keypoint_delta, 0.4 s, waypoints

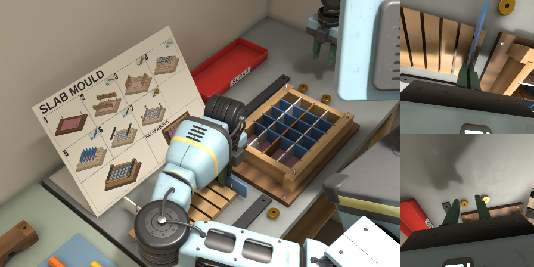R 335 873 1193, 0 100 -1, 76 0 -65, 36. L 36 927 791, 1 100 -1, 65 0 76, 3. Base. Camera 971, -2 70 71, 100 2 0

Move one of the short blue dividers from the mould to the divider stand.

R500500500 L500509500497501497503501503 B500500500
